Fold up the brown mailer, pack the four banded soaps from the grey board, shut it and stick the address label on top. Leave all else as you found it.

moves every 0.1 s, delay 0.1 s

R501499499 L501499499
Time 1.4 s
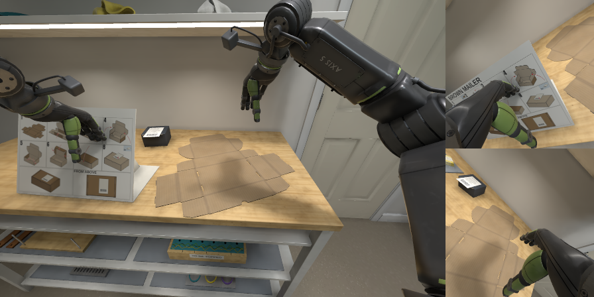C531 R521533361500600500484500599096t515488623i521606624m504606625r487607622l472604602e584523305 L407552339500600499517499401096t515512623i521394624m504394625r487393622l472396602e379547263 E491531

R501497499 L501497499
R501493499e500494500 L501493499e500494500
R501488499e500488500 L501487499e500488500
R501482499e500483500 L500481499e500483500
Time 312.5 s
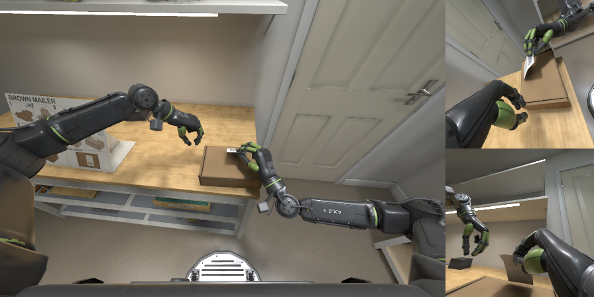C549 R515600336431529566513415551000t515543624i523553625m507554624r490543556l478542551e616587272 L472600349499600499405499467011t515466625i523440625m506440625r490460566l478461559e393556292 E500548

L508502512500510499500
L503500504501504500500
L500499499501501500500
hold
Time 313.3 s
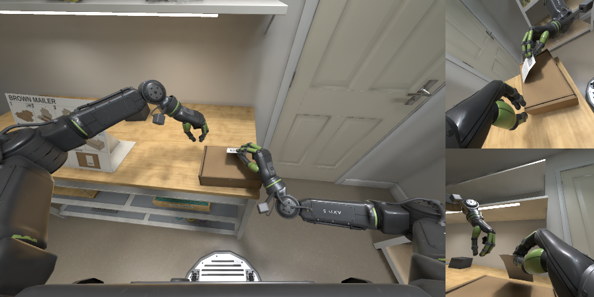C548 R516602336431529566513415551000t515543624i523553625m507554624r490543556l478542551e616587272 L474601354500600500402500480011t515466625i523440625m506440625r490460566l478461559e400559298 E500548

R499510493496500500500
R499510491495500500500
R499510491495500500500
R500512491492500500500
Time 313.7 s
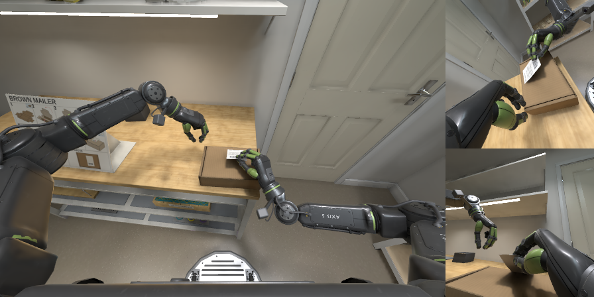C548 R515608333431532564513418556000t515543624i523553625m507554624r490543556l478542551e615588271 L474602354500600500402500480011t515466625i523440625m506440625r490460566l478461559e400559297 E500548

R499514490489500501500
R499513492488500501500
R500510495488500501500
R500504497492500500500
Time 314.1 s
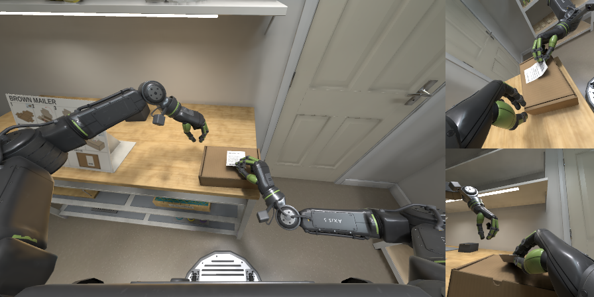C548 R515614330430541558514428568000t515543624i523553625m507555624r490543556l478542551e616589270 L474602354500600500402500480011t515466625i523440625m506440625r490460566l478461559e400559298 E500548

R500500498
hold
hold
L522502497500503501500
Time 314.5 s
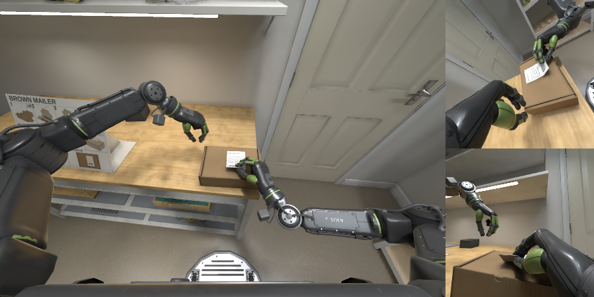C549 R515615329430544556514431571000t515543624i523553625m507555624r490543556l478542551e616589269 L474602354500600500402500480011t515466625i523440625m506440625r490460566l478461559e400559297 E500548

L544506495500506501500
L555508494500507501500
L554508494500506501500
L553507494500506501500e542501518
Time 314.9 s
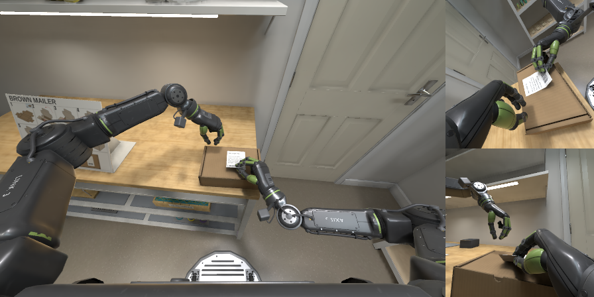C549 R515615329430544556514431571000t515543624i523553625m507555624r490543556l478542551e616589269 L492605353499600499401499488011t515466625i523440625m506440625r490460566l478461559e410560303 E500548

L550508494500507501500e542499515
L539511495501505501500e536504511
L525516495501503501500e524510505
L512521496e512512501
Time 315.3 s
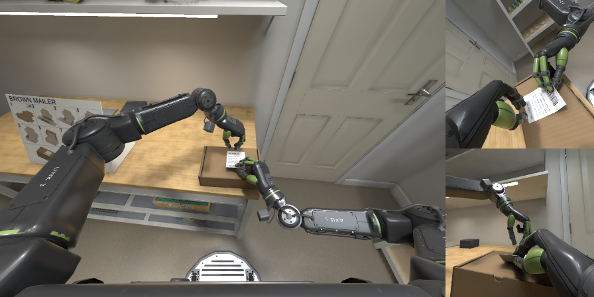C549 R515615329430544556514431571000t515543624i523553625m507555624r490543556l478542551e616589269 L511610351496600500400496496011t515466625i523440625m506440625r490460566l478461559e426561310 E500548

L503523497e504511499
L498515498500500499500e501509499
hold
hold
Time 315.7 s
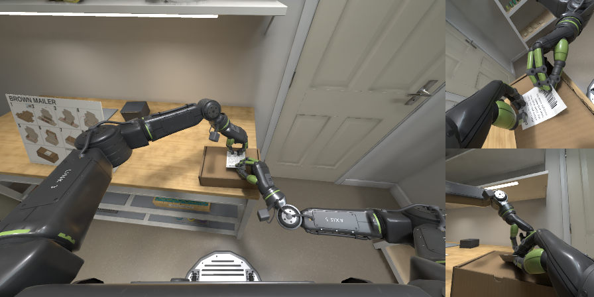C549 R515615329430544556514431571000t515543624i523553625m507555624r490543556l478542551e616589269 L513617350497600500400497497011t515466625i523440625m506440625r490460566l478461559e429565310 E500548

hold
hold
L499499499
L498499499
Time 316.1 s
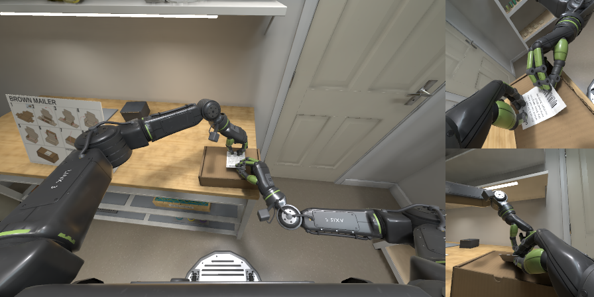C548 R515615329430544556514431571000t515543624i523553625m507555624r490543556l478542551e616589269 L513617350497600500400497497011t515466625i523440625m506440625r490460566l478461559e429566310 E500548

L497499499
L497499499
hold
Lm500501500
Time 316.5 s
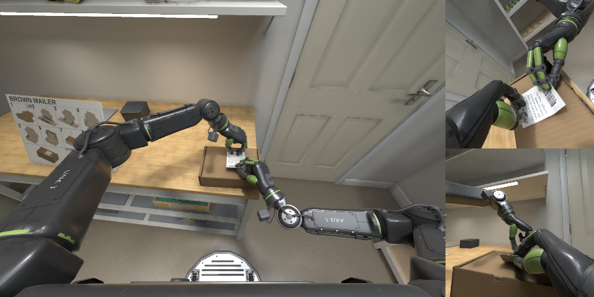C548 R515615329430544556514431571000t515543624i523553625m507555624r490543556l478542551e616589269 L512617351497600500400497497011t515466625i523440625m506440625r490460566l478461559e428566310 E500548

L499499499
hold
L499501499
L499502499
L499503499m500499500
Li501500500
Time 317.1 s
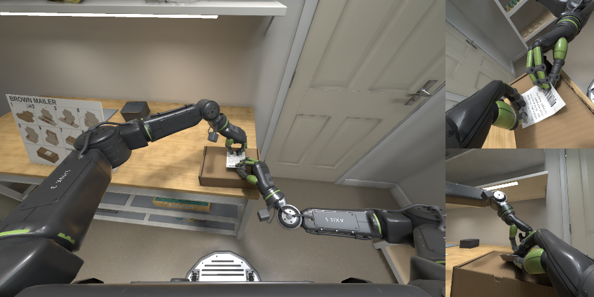C548 R515615329430544556514431571000t515543624i523553625m507555624r490543556l478542551e616589269 L512618351497600500400497497010t515466625i523441625m506442625r490460566l478461559e429566310 E500548

L498503499
Rt501511496i499493497
Lm500499501
Li500499501
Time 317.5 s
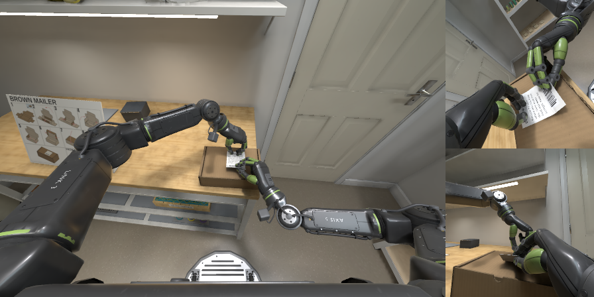C548 R515615329430544556514431571000t515543624i523553625m507555624r490543556l478542551e616589269 L512618351497600500400497497010t515466625i524441625m506441625r490460566l478461559e429566310 E500548

Lm500498501
hold
L499504498i500498500
L499503494
L500502490500501501500
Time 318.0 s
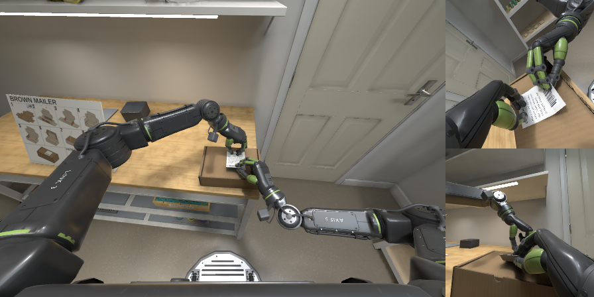C548 R515615329430544556514431571000t515543624i523553625m507555624r490543556l478542551e616589270 L512618351497600500400497497010t515466625i524442625m506441625r490460566l478461559e429566310 E500548

L500502488i500498501
L499502488m501498501
L498503488
L498503490
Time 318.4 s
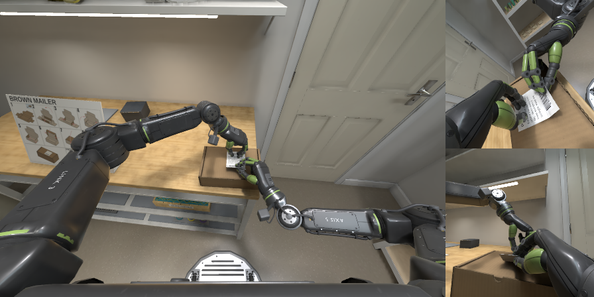C548 R515615329430544556514431571000t515543624i523553625m507555624r490543556l478542551e616589269 L513618347497600500400497497011t515466625i523441625m506440625r490460566l478461559e427566309 E500548

L498503493
Li501497501
hold
Li502497501
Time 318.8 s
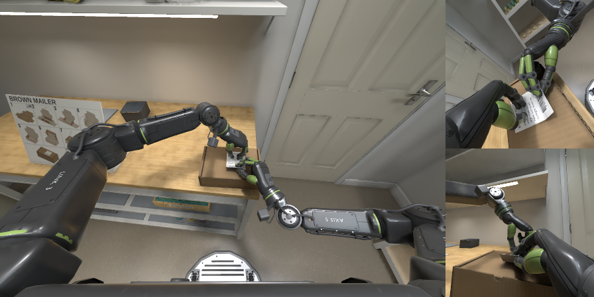C549 R515615329430544556514431571000t515543624i523553625m507554624r490543556l478542551e616589269 L513618345497600500400497497011t515466625i523441625m507439626r490460566l478461559e426566309 E500548

Rt501508497i499496498m499497498 Lm499500500
Rt500502499i500499499m500499499 L499504497
Rt500499500i500501500m500501500 Li501496500
Rt500497500i500503500m501504500 Lm500501500
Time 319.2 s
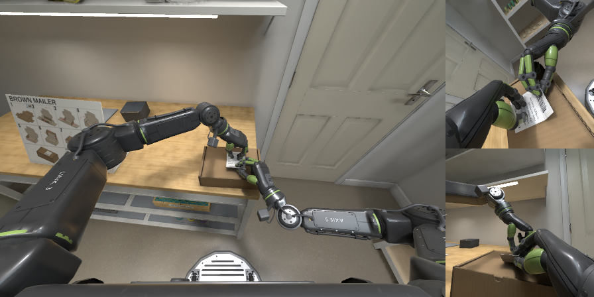C549 R515615329430544556514431571000t515542624i523553625m506554624r490543556l478542551e616589269 L513618345497600500400497497011t515466625i524442625m506440626r490460566l478461559e426566309 E500548

Rt501494500i500506501m500506501r500500501
Rt501484500i500513501m500512501r500499502l500500503
Rt502484499i500511500m500509501r500498506l500499504 Li500497501
Rt502486499r500499504l501498506
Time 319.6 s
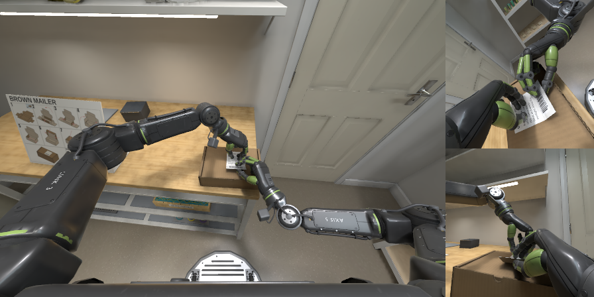C548 R515615329430544556514431571012t513534624i523560626m507561625r490542557l478542552e616589269 L513618345497600500400497497011t514466625i524440625m506441625r490460566l478461559e426566309 E500548

Rt503491499m500502500r500499506
Rt504493500r500499505l500500502 L498503498i500498502
Rt504495500r500499503l500500502
R499499497t504496501r500500502
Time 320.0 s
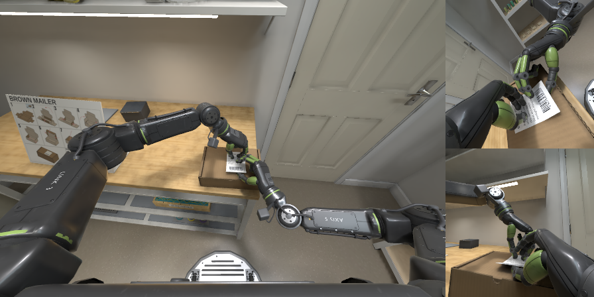C549 R515615330431544557514431571028t513524623i523567625m507567625r490540564l478540558e616589269 L513618345497600500400497498011t515466625i524440625m506441625r490460566l478461559e426566309 E500548

R499498497
R499498496t504498501
R498498494t504499501l501499501
R498499491t504500501
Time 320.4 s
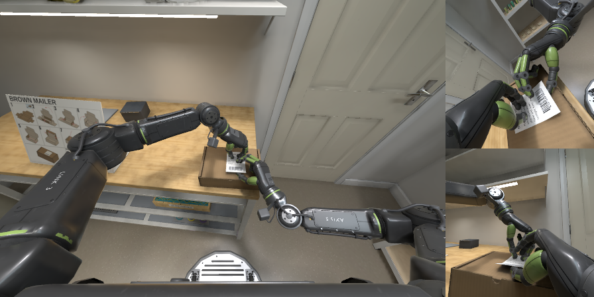C548 R515614329431544557514431571030t514522624i523567625m507567625r490540566l478540559e616588269 L513618345497600500400497497010t515466625i524441626m506441626r490460566l478461559e426566309 E500548

R498499489t504500501 Li500497500
R498499488t504500501
R502497488499501499500t504500500
R517494488498506494500t499502500e511488493
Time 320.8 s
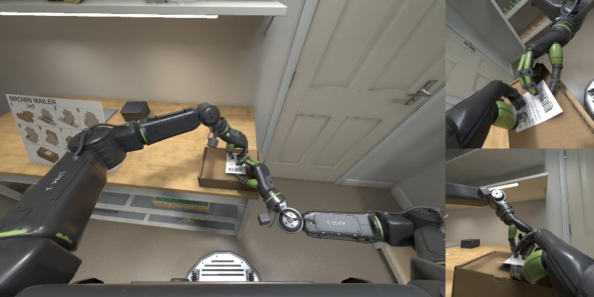C548 R515614326430544556514431571029t517523625i523567625m507567625r490540566l479539560e616589268 L513618344497600500400497498011t515466625i524440625m506441625r490460566l478461559e426566309 E500548

R531490490496510490500t497503499 Li501498501
R537487497494511487500t497502500
R536486504491509486500 Li501499501m500499500
R534485513489507487500
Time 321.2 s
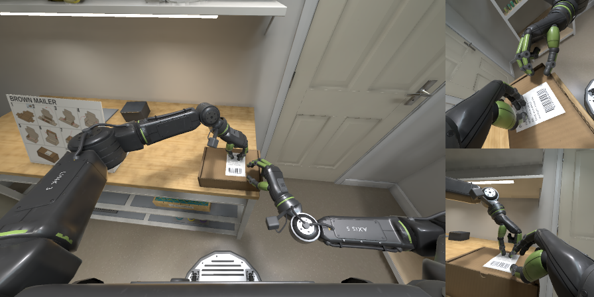C548 R527611323444556561514433573027t516526624i523567625m507567625r490540566l479539560e623581263 L513618345497600500400497498011t515466625i524440626m506441625r490460566l478461559e426566309 E500548

R533485518488504487500
R533484518487502488500 L498504499i500498500
R533483514485500489500
R532483506484499490500
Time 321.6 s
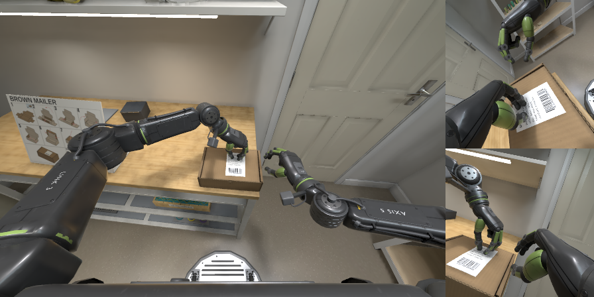C548 R542606330461575553508445583026t515526625i523567625m507567625r490540566l479539560e630567257 L513618345497600500400497497011t515466625i524441626m506440625r490460566l478461559e426566309 E500548

R528484500486499491500
R516490497492499495500 Li499498501m500500501
R505497498497500498500
Li500499501
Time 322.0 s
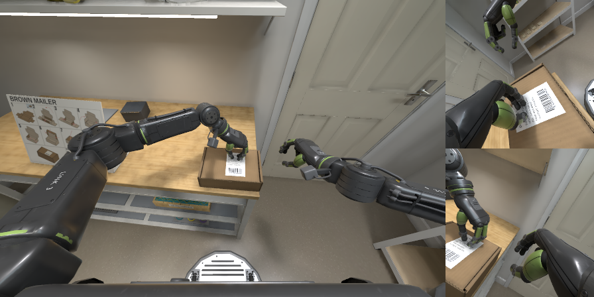C548 R554600331470587538500460592026t515526625i523567625m507567625r490540566l479539560e633556249 L512618345497600500400497498011t515466625i524440625m506440625r490460566l478461559e425566309 E500548

hold
hold
Li500498500
R498499499
R497500500
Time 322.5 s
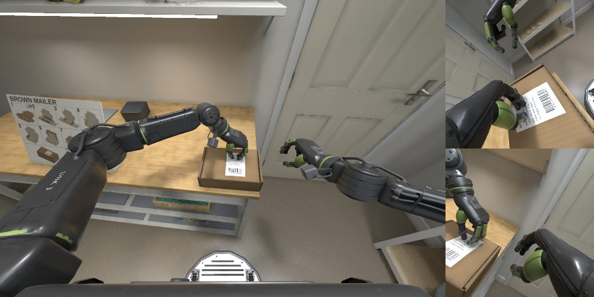C548 R555600331470588538501461592026t515526625i523567625m507567625r490540566l479539560e633556249 L513618345497600500400497498010t515466625i524441626m506441625r490460566l478461559e425566309 E500548

hold
hold
hold
L497503498i501499501
L497502492m501499501
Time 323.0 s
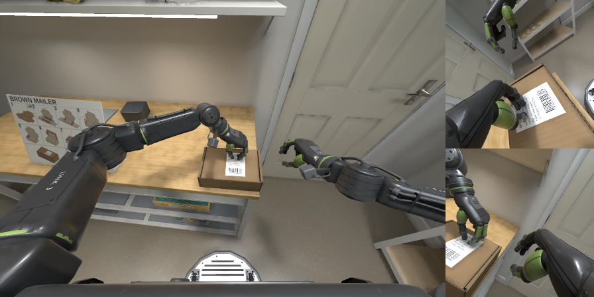C548 R554601331470588538501461592026t515526625i523567625m507567625r490540566l479539560e633557250 L513618345497600500400497498010t515466625i523440625m506441625r490460566l478461559e425566309 E500548

L496501485
L496502481
R499498498 L497503481m500499500
L498503482
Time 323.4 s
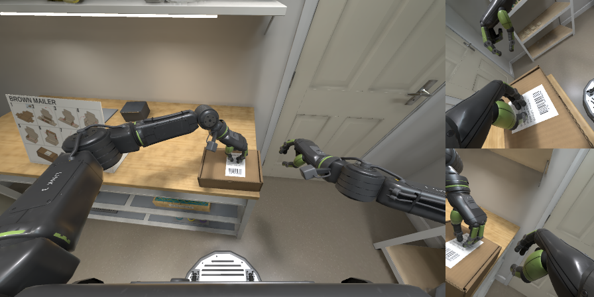C548 R554601331470588538501461592026t515526625i523567625m507567625r490540566l479539560e633557250 L512618340497600500400497497010t515466625i524441626m507441626r490460566l478461559e422566308 E500548

L497502482
L497503482i500498500
L498503482499501501500
L497503482m499499501
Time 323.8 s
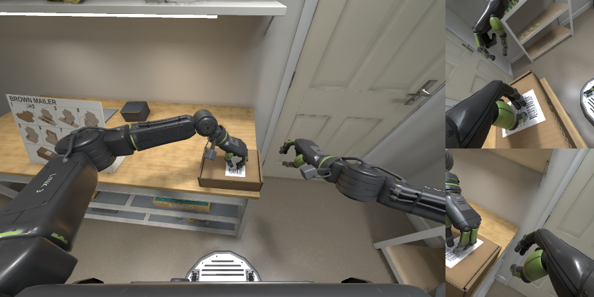C548 R554601331470588538501461592026t515526625i523567625m507567625r490540566l479539560e633556250 L511618333497600500400497497010t515466625i524441626m507440625r490460566l478461559e419566307 E500548

L497503483
L498503489
hold
L498502497
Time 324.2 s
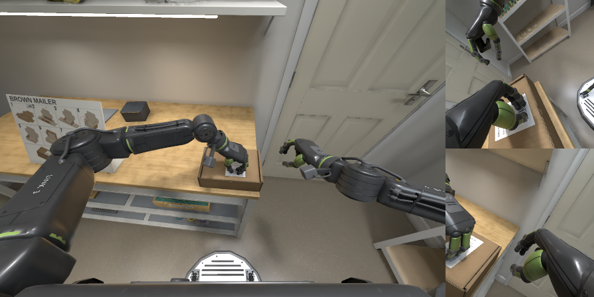C548 R554601331470588538501461592026t515526625i523567625m507567625r490540566l479539560e633556250 L511618328496600500400496498010t515466625i524440625m506441625r490460566l478461559e418567307 E500548

Lm501498501
Lt500507500i501492500m501490501
L499502495t500515500i501482500m501480500
L499502494i501480500m501478500
L499502495i500483500m500482500
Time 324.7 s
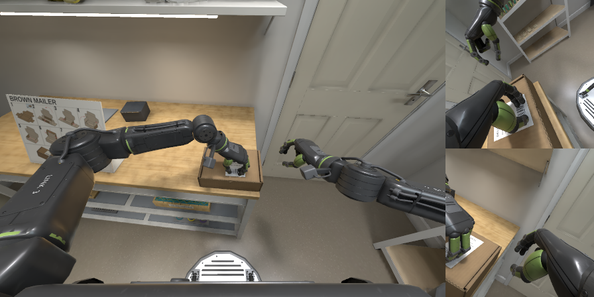C548 R554601331470588538501461592026t515526625i523567625m507567625r490540566l479539560e633556250 L511618327496600500400496498031t515475625i524430625m506430625r490460566l478461559e418567306 E500548

L500503499i500489499m500489500
L500503508
L500503517i500497500m500497501
L500503522i499502501m500499502
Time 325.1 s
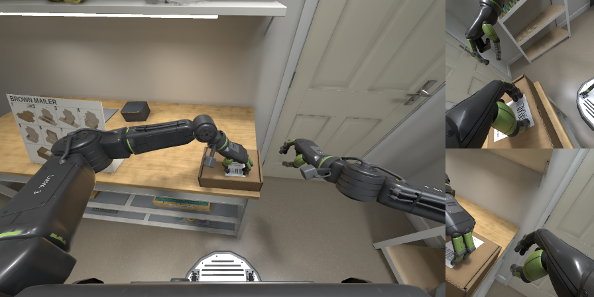C548 R554601331470588538501461592026t515526625i523567625m507567625r490540566l479539560e633556250 L511619329496600500400496498048t515481625i524417624m507418623r490460566l478461559e418567307 E500548

L500503523t501494499i499501501m499498501
L500504524500499501500t502479495i499510500m499507500r500500498l501499498
L499504524t503466489i498517498m499514498r500500497
L499504525t503468487i498520497m499518496r500500497l501500497
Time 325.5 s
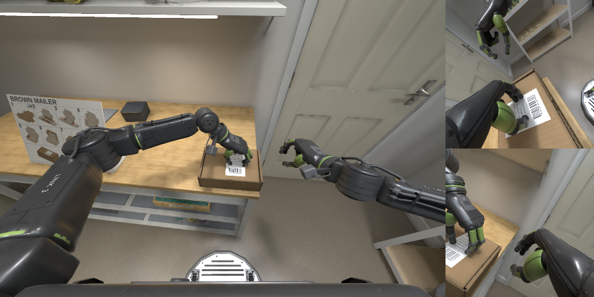C548 R554601331470588538501461592026t515526625i523567625m507567625r490540566l479539560e633557250 L512618339497600499400497498031t516468622i524422625m506422624r490460565l479461558e422568308 E500548

L499504524t498519504i500501501m500500502r500500502l500500502
L499503521i501492503r500500502l500500502
L499503518t498529508i502487503r500500502l500500502
L498505511i501488503m500494503r500500501
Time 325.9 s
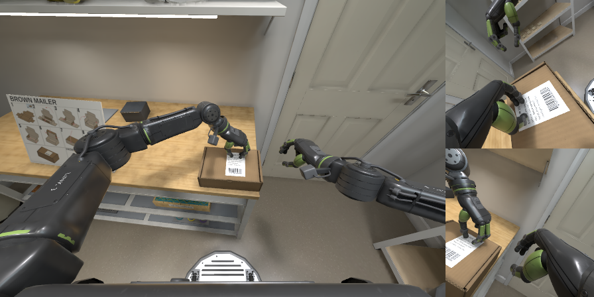C548 R554601331470588538501461592026t515526625i523567625m507567625r490540566l479539560e633557250 L513618348497600499400497498029t515474623i523432624m506430624r490460565l479460559e428568310 E500548

Li501490502m500495502
Li500491501m500495502l500500501
Li500491501m500495501
L499498500500500500500t500506500i500486500m500489501
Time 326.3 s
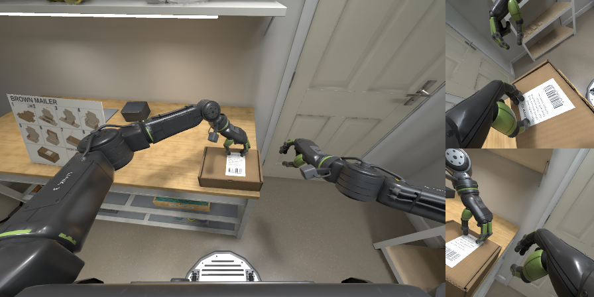C548 R554601332470588538501460592026t515526625i523567625m507567625r490540566l479539560e633557250 L513618350497600499400497498039t515480624i524426625m506427625r490460566l479461560e429568310 E500548

L499494501500500502500t500517500i499474498m500475500
L500490501i499479498m500477499
L500484500i500495499m500492499
L496480498501498501500i500505501m500503500
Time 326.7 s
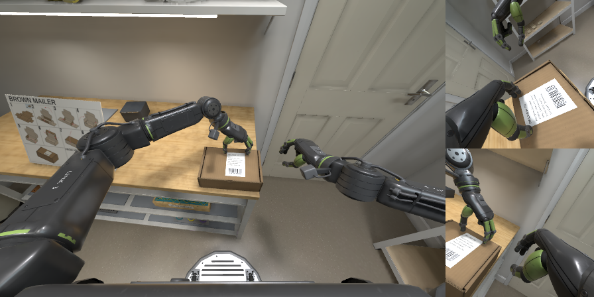C549 R554601331470588538501461592026t515526625i523567625m507567625r490540566l479539560e633556249 L513615350496600499400496498078t515495624i523402624m506403625r490460566l479461560e429566310 E500548

L484483492501491501500t500501500i500507501
L472489485500485500500m500503500
L467491482499483500500
L467490482499482500500e461488486
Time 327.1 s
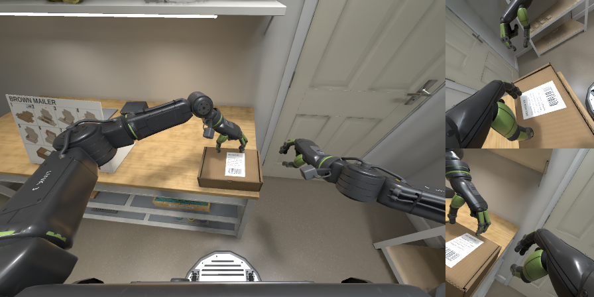C548 R554601331470588538501461592026t515526625i523567625m507567625r490540566l479539560e633556249 L505609346495600499402495483074t515497624i523409625m506409625r490460566l479461560e421563308 E500548

L468491482500482500500
L468492482499482501500
L468491482499482501500
L467491482499482500500
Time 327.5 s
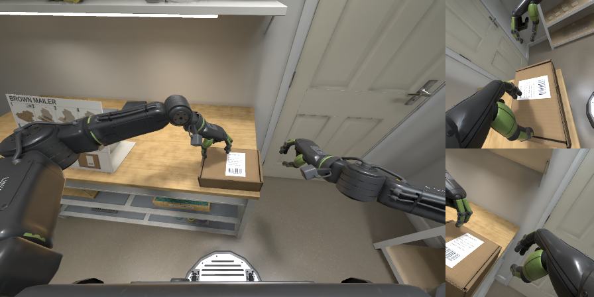C548 R554600331470588538501461592026t515526625i523567625m507567625r490540566l479539560e633556249 L492605339495600497410494457074t515497624i523409625m506409625r490460566l479461560e405558301 E500548

L467491482499483500500
L467491483499483501500
L467492483499482501500
L468492482499482501500
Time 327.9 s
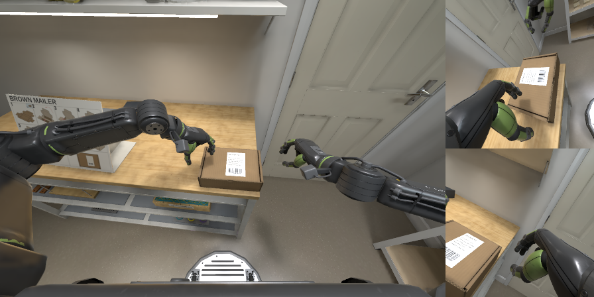C548 R554600331470588538501461592026t515526625i523567625m507567625r490540566l479539560e633556249 L478602332495600495424493435074t515497624i523409625m506409625r490460566l479461560e392556292 E500548

L468491482499482501500
L468491482500482501500e478492474
L468491482500483500500e479491472
L468491482499483500500
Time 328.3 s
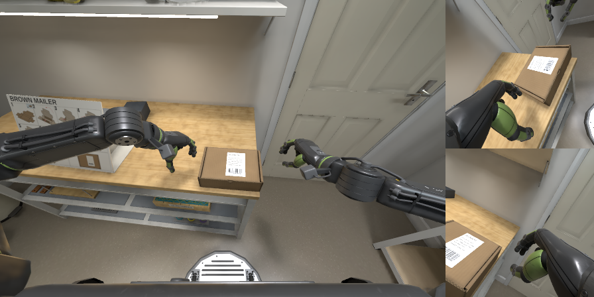C548 R554601331470588538501461592026t515526625i523567625m507567625r490540566l479539560e633557250 L464599324496600494444493417074t515497624i523409625m506409625r490460566l479461560e382554281 E500548

L467492482499482501500
L471492484499484501500
L483495490499491501500
L494498496
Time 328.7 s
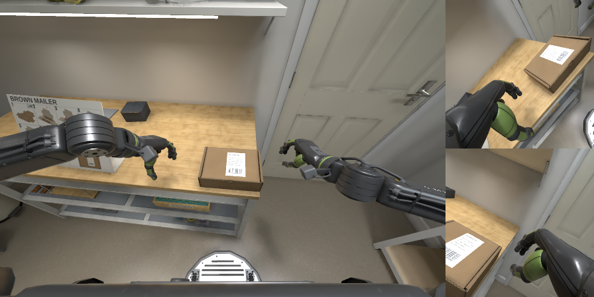C548 R554601331470588538500461592026t515526625i523567625m507567625r490540566l479539560e633557250 L452596317497600492466492406074t515497624i523409625m506409625r490460566l479461560e375551269 E500548

hold
L501499500500500500500
hold
L500499499
